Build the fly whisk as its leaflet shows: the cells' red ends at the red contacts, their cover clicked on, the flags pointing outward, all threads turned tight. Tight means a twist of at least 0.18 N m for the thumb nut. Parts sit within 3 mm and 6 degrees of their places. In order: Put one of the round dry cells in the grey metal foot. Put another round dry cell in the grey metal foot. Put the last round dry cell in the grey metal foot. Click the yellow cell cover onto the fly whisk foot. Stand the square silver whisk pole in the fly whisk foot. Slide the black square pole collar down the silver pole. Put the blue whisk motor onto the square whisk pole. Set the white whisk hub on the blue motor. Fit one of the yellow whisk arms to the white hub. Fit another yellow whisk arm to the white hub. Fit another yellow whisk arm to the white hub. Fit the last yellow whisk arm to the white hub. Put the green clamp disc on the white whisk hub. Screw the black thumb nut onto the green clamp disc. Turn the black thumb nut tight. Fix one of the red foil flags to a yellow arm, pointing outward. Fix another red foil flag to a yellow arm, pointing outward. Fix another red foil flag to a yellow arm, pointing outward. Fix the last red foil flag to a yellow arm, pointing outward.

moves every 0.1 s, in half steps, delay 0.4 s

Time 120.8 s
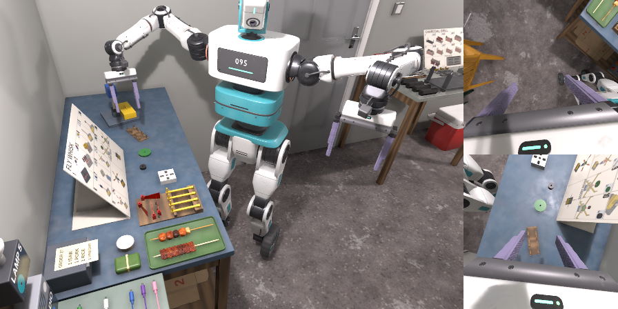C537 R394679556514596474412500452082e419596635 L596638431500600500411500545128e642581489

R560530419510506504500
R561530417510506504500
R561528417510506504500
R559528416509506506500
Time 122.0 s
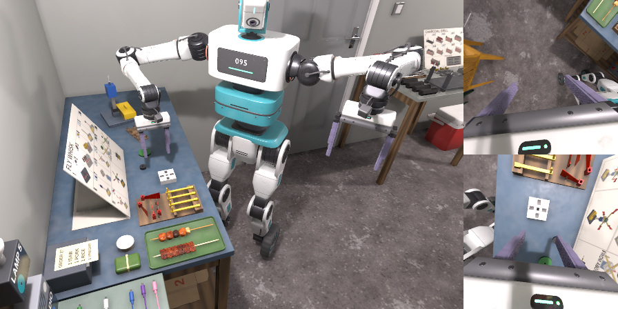C537 R435699502502600496407500463082e396626566 L596638430500600500411500545128e643581489

R505526495
hold
hold
hold
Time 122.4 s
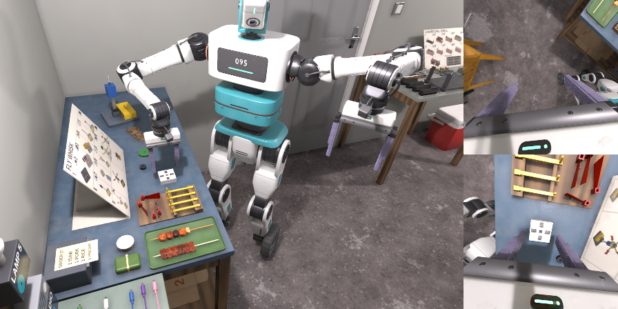C537 R442707492500600500406500465082e401633554 L596638430500600500411500545128e643581489

hold
hold
hold
R500520500502498500500
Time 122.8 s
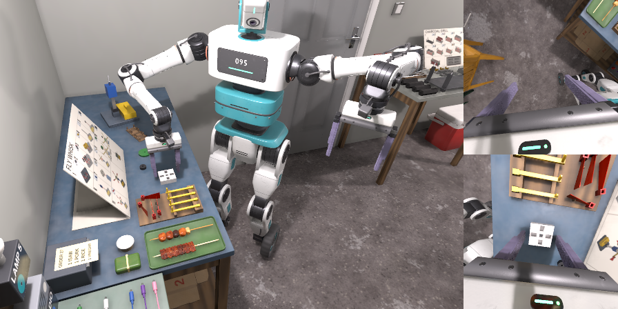C537 R443709491500600500406500465082e402633554 L596638431500600500411500545128e643581489

R498538500
R498534500
R500516498
R500506500
R500502500
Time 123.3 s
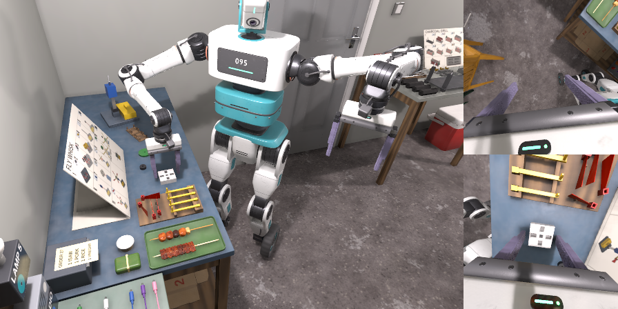C537 R443714491500600501407500464082e402635553 L596638431500600500411500545128e643581489

hold
R500500500500500500460
R500500500500500500460
R500500500500500500460
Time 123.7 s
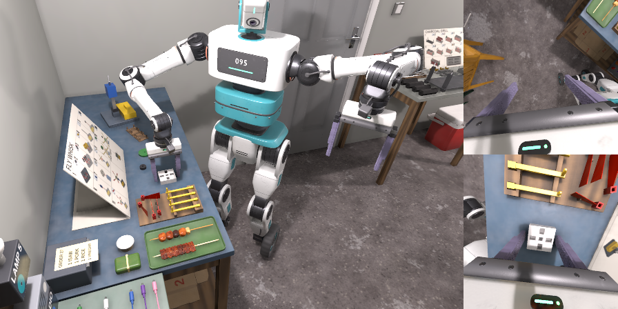C537 R443716491500600501407500464082e403636553 L596638431500600500411500545128e643581489

R500500500500500500460
R500500500500500500490
R500500500500500500490
R500500500500500500490
hold
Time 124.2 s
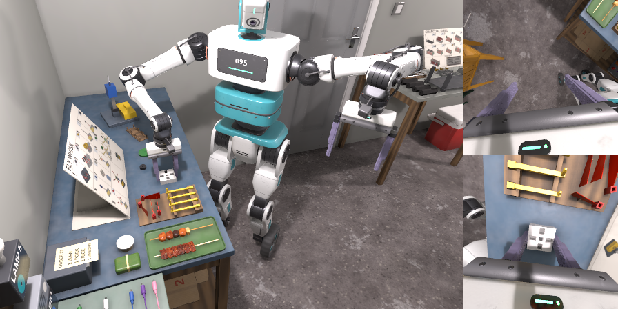C537 R442716491500600501407500464064e403636553 L596638431500600500411500545128e643581489

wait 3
R497476504
R492452511
R479446529500498500500
R466448547500496500500
R455452563
R447454572502496500500
R442456580502494500500
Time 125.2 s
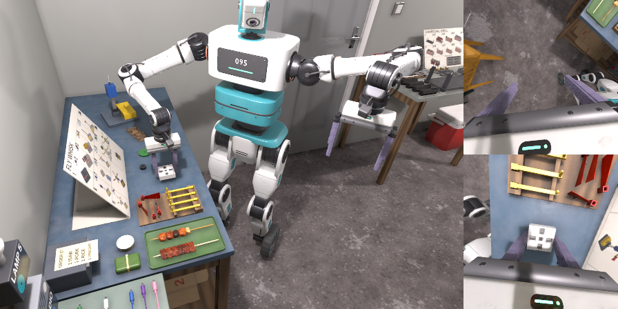C537 R441709493500600500407500464064e401634555 L596638430500600500411500545128e643581489

R440456581
R441458584502496498500
R442458582502494500500
R442458582
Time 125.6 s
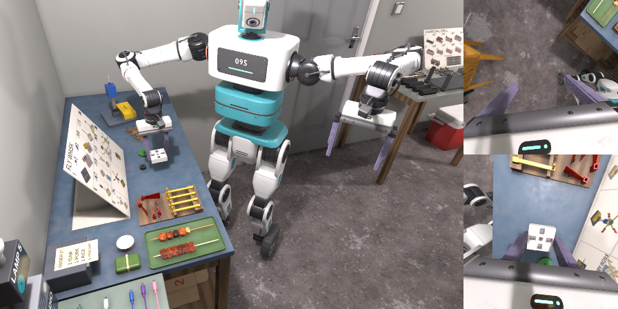C537 R429697509500600500408499460064e395623576 L596638430500600500411500545128e643581489

R442456582502496500500
R440456581500494498500
R440458581500496500500
R440458581502496500500e547468583
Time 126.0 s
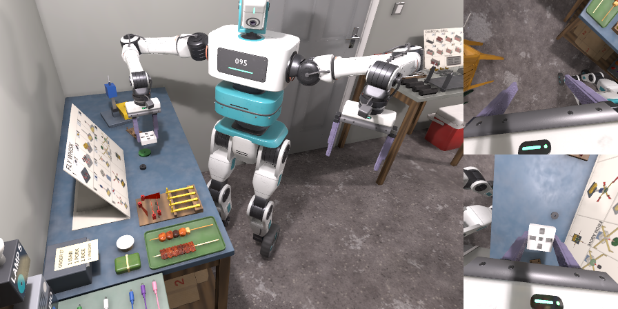C537 R417689525500600500410500457064e395615594 L596638431500600500411500545128e643581489

R440456581502496500500e549476569
R440456581502496500500e550478563
R441458584502494500500e550482555
R442458582
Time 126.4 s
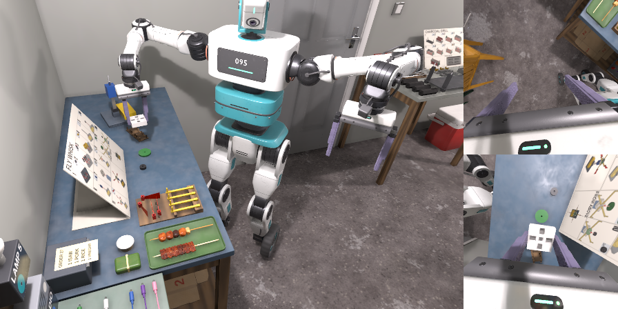C537 R402678546500600500411500454064e406603620 L596638431500600500411500545128e643581489

R439458583502496500500
R440456581502494502500
R440456581500494502500
R440456581502496500500e521500518
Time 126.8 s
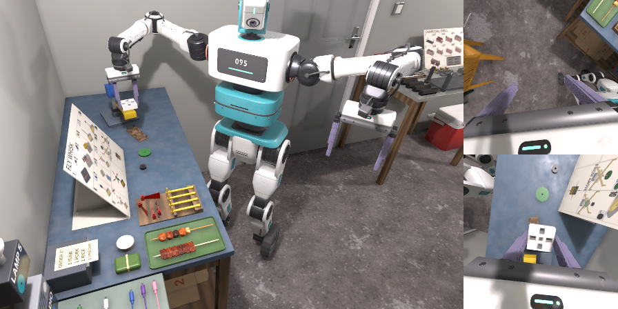C537 R389669564501600500413500451064e417598633 L596638431500600500411500545128e642581489

R440458581502496500500e512502510
R440458581502494500500e507498505
R442458582e502496500
R442466580502496502500e498494498
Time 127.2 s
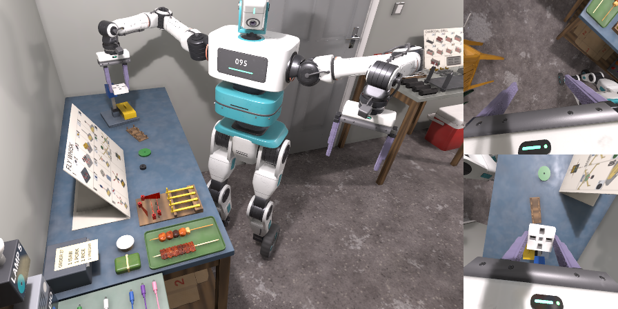C537 R375659582500600500415500448064e424597639 L596638431500600500411500545128e643581489

R445478572502494502500e495496495
R464508547e496502497
R485534520
R495528503
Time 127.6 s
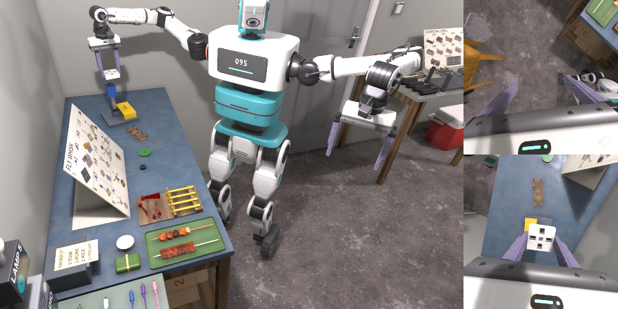C537 R363651598500600500416500445064e425596639 L596638431500600500411500545128e643581489

hold
R500500500
hold
hold
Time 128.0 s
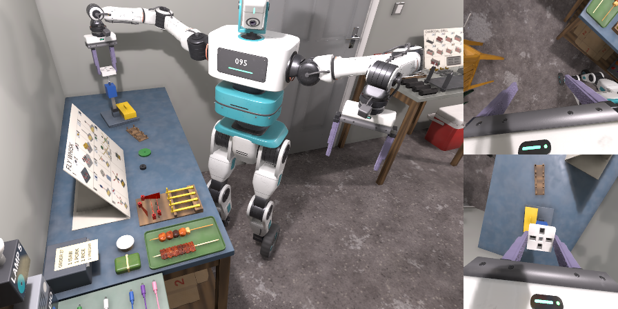C537 R357654606500600500418500443064e424596639 L596638431500600500411500545128e643581489

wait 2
R500500498
R498500498498500498500
R498506498
R500514498
R500516500
R500514502
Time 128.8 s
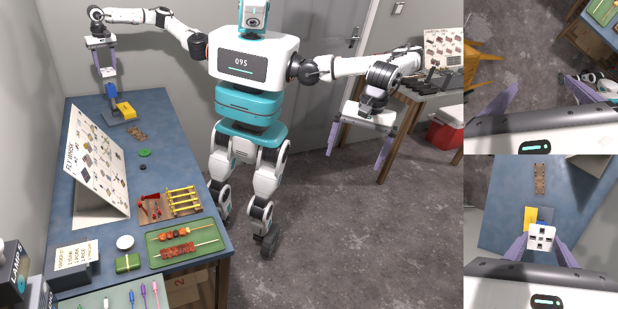C537 R357654606500600500418500443064e424596639 L596638431500600500411500545128e643581489

R500508500
hold
hold
hold
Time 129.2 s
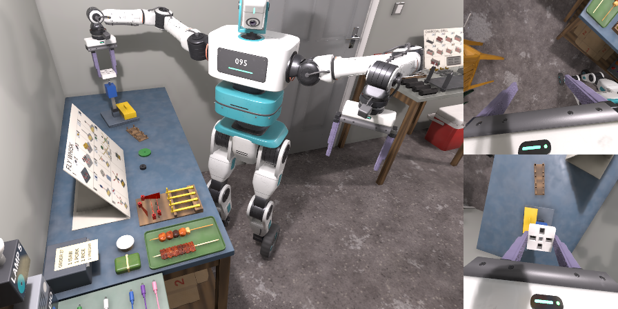C537 R357657606501600500418500443064e424597639 L596638431500600500411500545128e643581489

R500514500
R500526500
R500528500
R500528500
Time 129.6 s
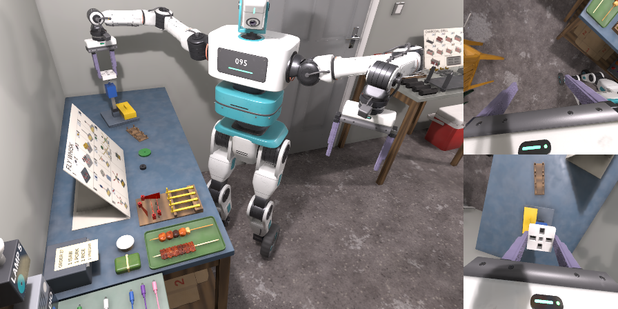C537 R357657606501600500418500443064e424597639 L596638431500600500411500545128e643581489

R500528500
R500528500
R500522500
R500514500
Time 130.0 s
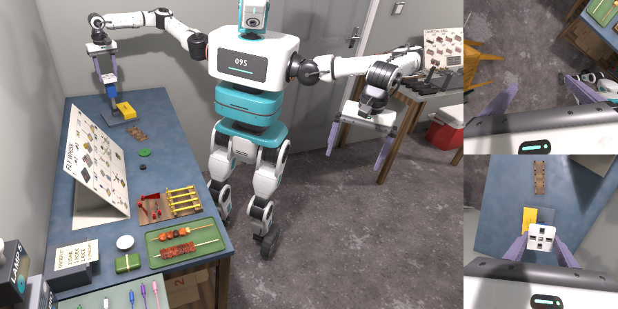C537 R357663606501600500418500443064e424597639 L596638431500600500411500545128e643581489

R500508500
hold
R500504500
hold
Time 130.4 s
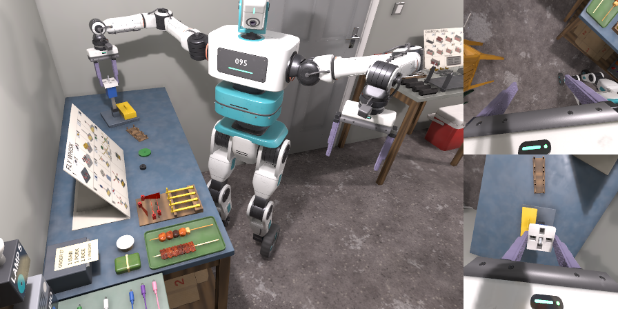C537 R357668606500600500418500443064e424598639 L596638431500600500411500545128e643581489

R500504500500500500513
hold
hold
hold
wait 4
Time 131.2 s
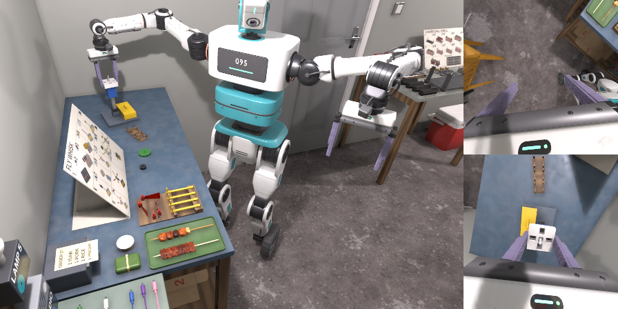C537 R357668606500600500418500443074e424598639 L596638431500600500411500545128e643581489

hold
R500478500e498504500
R500456500e500502500
R502446500
R503446496500500500460
R513450482500496500460
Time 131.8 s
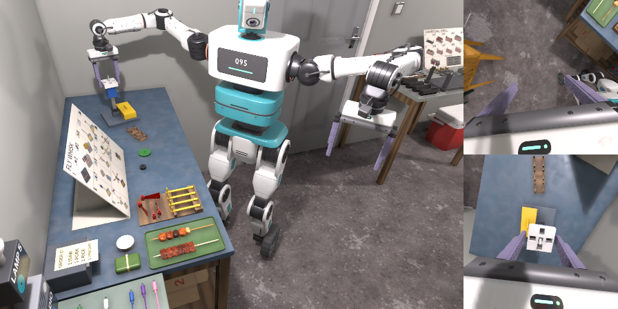C537 R357668606500600500418500443077e424598639 L596638431500600500411500545128e643581489

R526460464500490498460
R544486442500484498500
R557512426500478500460e503510505
R562524419500478500467
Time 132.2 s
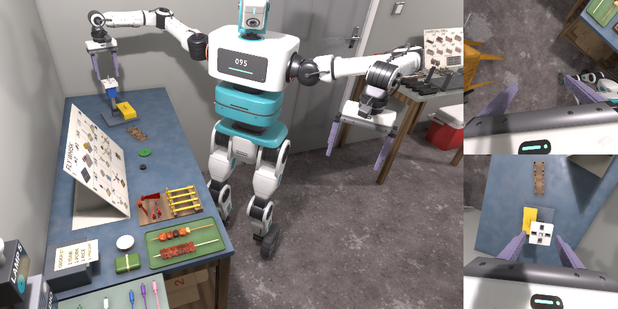C537 R357658606500600500418500443077e424597639 L596638431500600500411500545128e642581489

R562528419498478500500
R562530419498478498500
R562528417498478498500
R562528417498476500500
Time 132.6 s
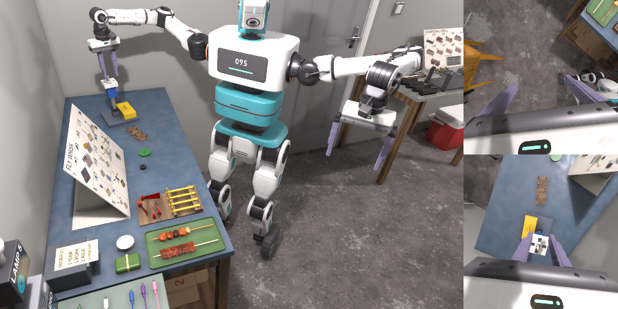C537 R368655592500600500426500432037e425597640 L596638431500600500411500545128e643581489

R562528419500476500500e466512472
R562526419500478498500e461516469
R560526419498478498500e456514458
R562528419498478500500e455514454
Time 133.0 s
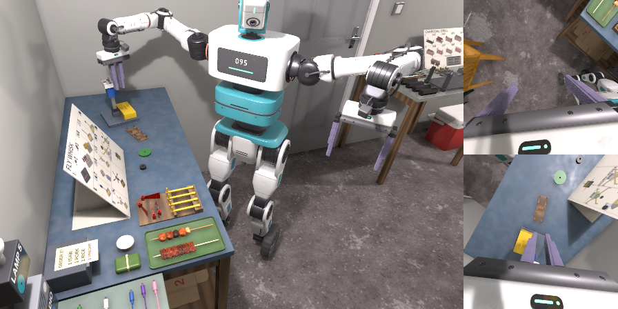C537 R382661574500600500439500421020e421597637 L596638431500600500411500545128e643581489

R562526419498478500500
R562526419498478500500
R560528419500478498500
R560526419500478498500
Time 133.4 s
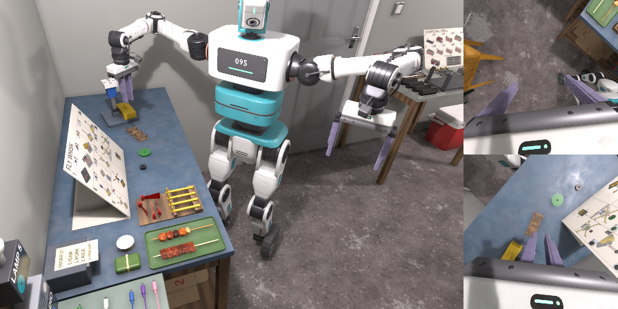C537 R396667556500600500454500411020e411601627 L596638431500600500411500545128e643581489

R562526419498478500500
R562528419498478500500
R562528419500478500500
R562528419500476500500e482536390
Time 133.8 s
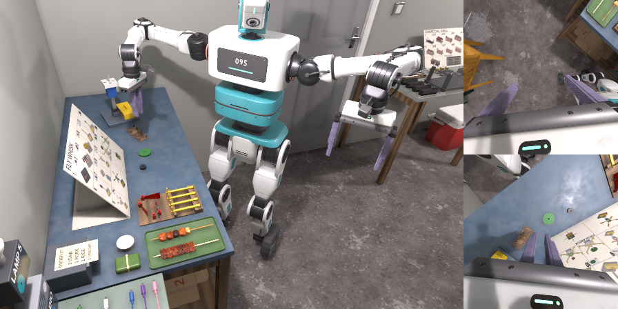C537 R410673538500600501469501405020e400607610 L596638431500600500411500545128e643581489

R562526419498476500500e491530393
R562526419498478500500e499528396
R560526419498478500500
R560526419498478500500
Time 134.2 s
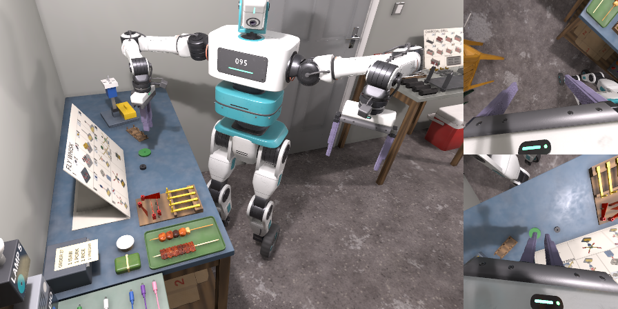C537 R424679520500600501486501401020e394616585 L596638431500600500411500545128e643581489

R562528421498478500500
R562528421498478500500
R562526419498478500500
R560526421498478500500
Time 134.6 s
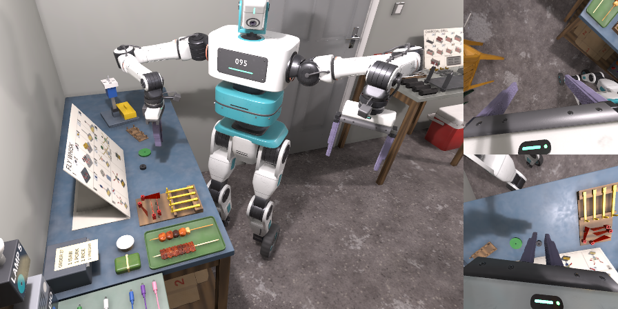C537 R438685502500600500504500400020e396622561 L596638431500600500411500545128e642581489

R557528426498478500500
R549534435498482500500
R539538448498486500500
R524540467498492500500
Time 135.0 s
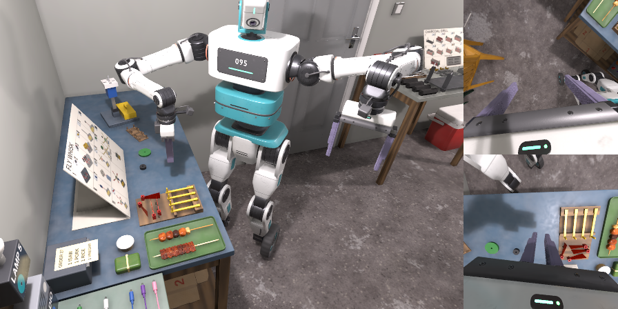C537 R452691485500600501521501402020e406627540 L596638431500600500411500545128e642581489

R511540484498496500500
R503524494
R500508500
R500500500
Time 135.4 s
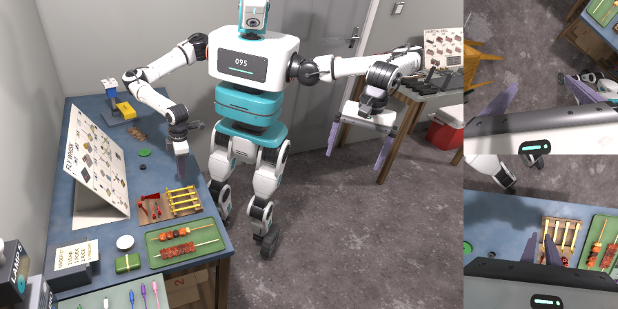C537 R462699472500600501533501406020e415631529 L596638430500600500411500545128e642581489

R500500500500500500500
hold
hold
hold
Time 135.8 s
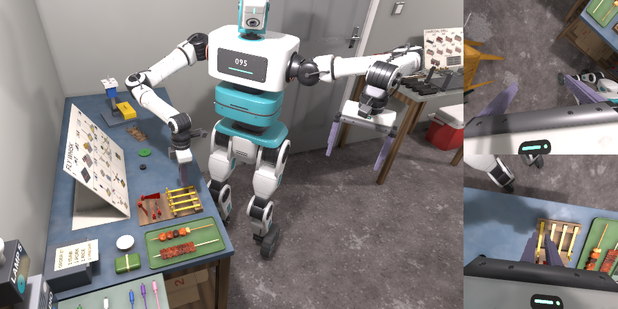C537 R463704471500600500534500406020e416632529 L596638431500600500411500545128e643581489

R498504498
R498508498
R500520498
R500528500
R500532500
R500530500
R500524500
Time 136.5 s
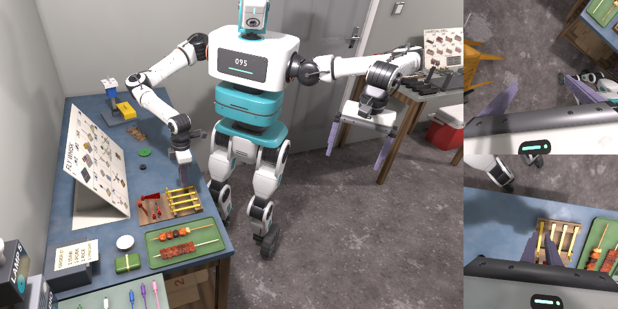C537 R463705470500600500534500406020e416633529 L596638431500600500411500545128e643581489

R500514500
R500506500
hold
hold
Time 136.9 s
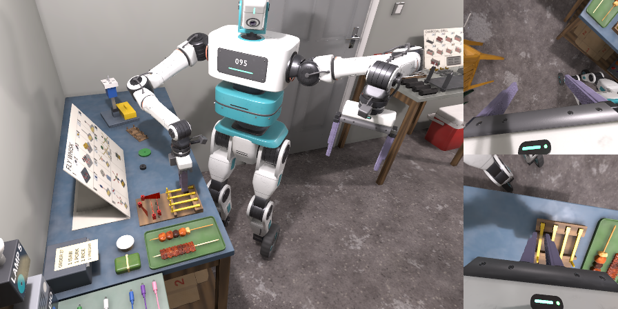C537 R463712470500600500534500406020e417636529 L596638431500600500411500545128e643581489

R502500500500500500480
hold
hold
hold
hold
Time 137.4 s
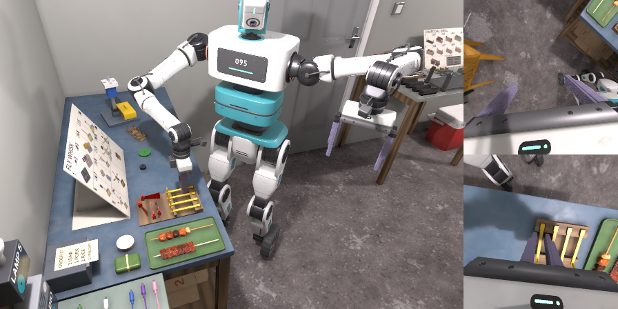C537 R463713470500600500534500406020e417636529 L596638431500600500411500545128e643581489

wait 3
R500478500
R498456502
R490446511500502500500
R482446521500506500500
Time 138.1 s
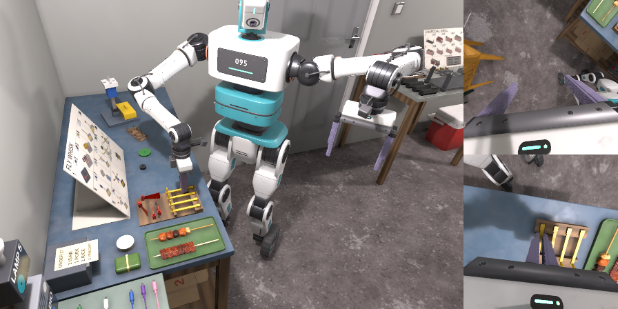C537 R463713470500600500534500406007e417636529 L596638431500600500411500545128e643581489

R469452539500510500500
R458456556502514500500
R450460569502518498500
R443464576502520498500
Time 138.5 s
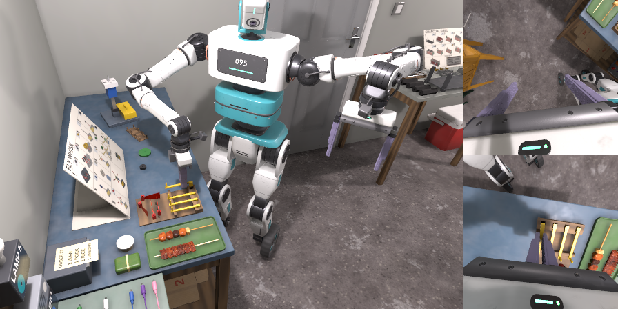C537 R462705471500600500534500406007e415633530 L596638430500600500411500545128e643581489

R440466579502520500500
R440466579502520500500
R440464579502520500500
R440464579502520500500
